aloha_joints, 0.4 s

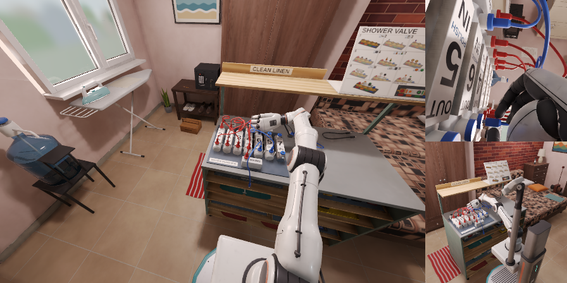R joints 11 68 35 25 125 144, 812 114 962, 49 72 -50, -77 62 15, 9, tips 25 45 155, 25 88 156, 9 62 105, -14 57 97, -30 55 84. Torso joints 470. Base. Head 14 43. Camera 23 175 1541, 71 17 -69, 23 -97 0
[0.196, 1.194, 0.616, 0.430, 2.177, 2.515, 0.06, 0.025, 0.045, 0.155, 0.025, 0.088, 0.156, 0.009, 0.062, 0.105, -0.014, 0.057, 0.097, -0.030, 0.055, 0.084, 0.470, 0.000, 0.000, 0.000, 0.236, 0.757]

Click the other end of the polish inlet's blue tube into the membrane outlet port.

[0.191, 1.176, 0.621, 0.428, 2.164, 2.525, 0.05, 0.025, 0.046, 0.154, 0.025, 0.088, 0.156, 0.008, 0.062, 0.106, -0.014, 0.057, 0.095, -0.030, 0.055, 0.084, 0.470, 0.000, 0.000, 0.000, 0.236, 0.757]
